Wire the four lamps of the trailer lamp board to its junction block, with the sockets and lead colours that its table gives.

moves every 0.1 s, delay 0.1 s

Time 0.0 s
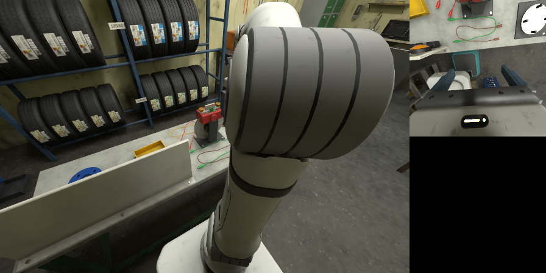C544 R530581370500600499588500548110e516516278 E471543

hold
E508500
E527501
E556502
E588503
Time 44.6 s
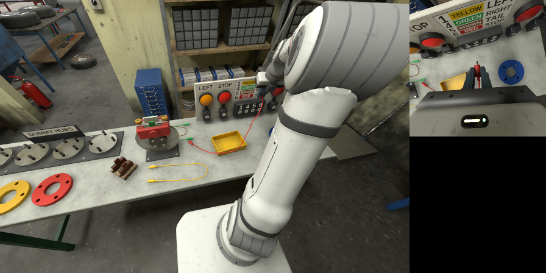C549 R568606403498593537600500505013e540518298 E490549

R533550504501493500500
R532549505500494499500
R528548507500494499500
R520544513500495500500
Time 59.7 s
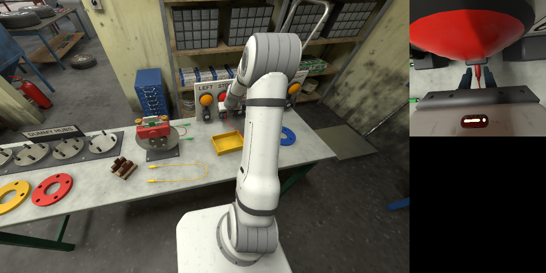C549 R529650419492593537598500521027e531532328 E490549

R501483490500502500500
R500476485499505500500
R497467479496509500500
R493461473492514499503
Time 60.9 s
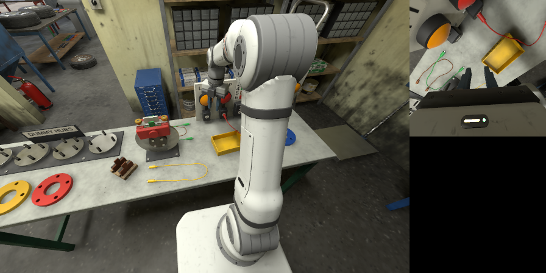C549 R507616395498600496587500450030e523523311 E490549

R450516512507528494500
R458525517509527490500
R466534523509527488500
R472540527509528487503
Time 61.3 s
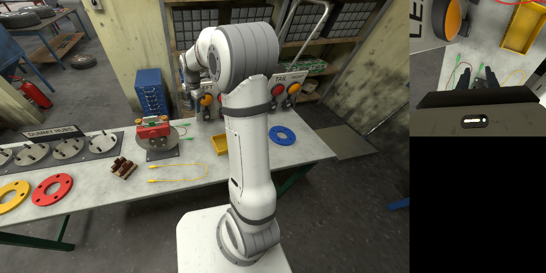C549 R486622399507600503560499420035e512527317 E490549

R476543527506526489500
R478542523503523493500
R483537518502518497500
R488531512501513500500
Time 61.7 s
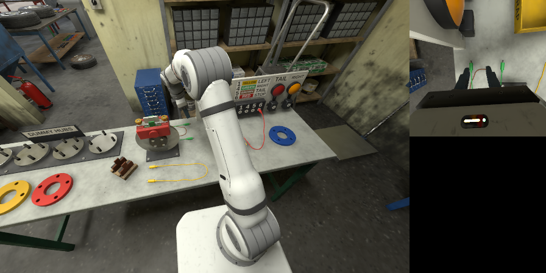C549 R475640410525597506525499403038e498542332 E490549

R494521506500507501500
R498512502
R500504500
hold
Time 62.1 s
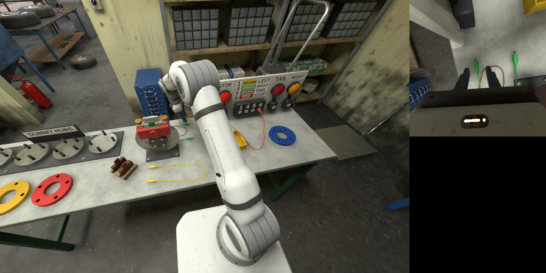C549 R472650413526597503513499401038e494550338 E490549

hold
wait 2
R501505501500499500500
R502511502501497500500
R503518503501496500500
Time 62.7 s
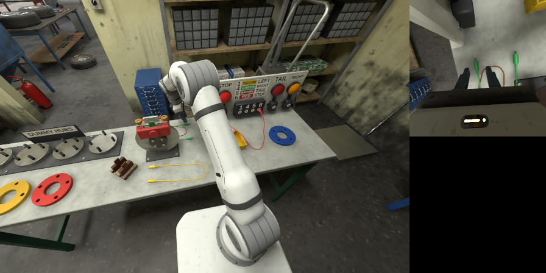C549 R472651414526597503514500401038e494550338 E490549

R503522503500495500500
R502522503500496500500
R501519502500497500500
R500511500
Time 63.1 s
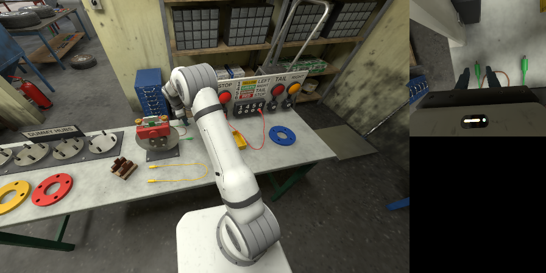C549 R473660415525597505520500402038e493553341 E490549

R500507500
hold
hold
R500500500500500500462
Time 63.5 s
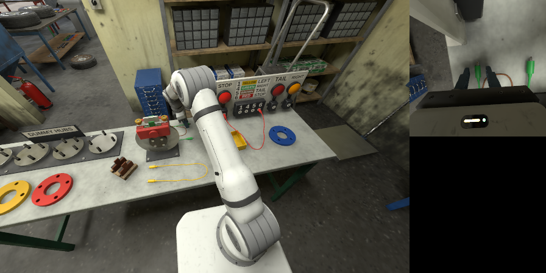C549 R473663415525597506522500402038e493555342 E490549

hold
hold
hold
hold
hold
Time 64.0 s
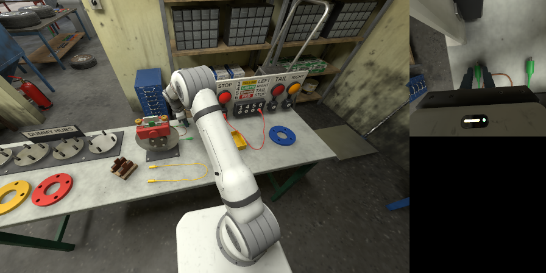C549 R473663415525597505522500402018e493555342 E490549

hold
hold
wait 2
R500496500
R500490500
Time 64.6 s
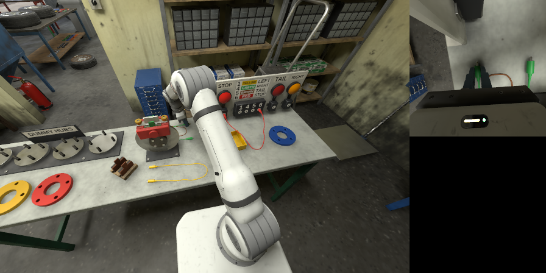C549 R473663415525597506522500402013e493555342 E490549

R500480499501498500500
R502471498500495500500
R506465493499491502500
R513463487499486504500
